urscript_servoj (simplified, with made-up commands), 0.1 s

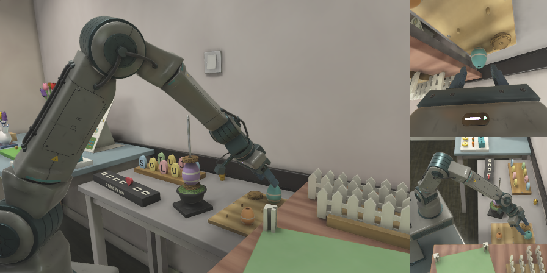R joints -104 -27 -145 107 -66 19 62, 457 -475 94, 38 -52 -77, 81 59 0, 56. Torso joints 302. Base. Camera -323 -451 381, 96 20 -19, 20 -98 -4
servoj([-1.8076, -0.4758, -2.5309, 1.8725, -1.1452, 0.3395, 1.0772])
rq_move(124)
set_torso([0.302])
set_base([0.000, 0.000, 0.0000])

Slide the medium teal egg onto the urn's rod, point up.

servoj([-1.8068, -0.5107, -2.5136, 1.8437, -1.1994, 0.3581, 1.1221])
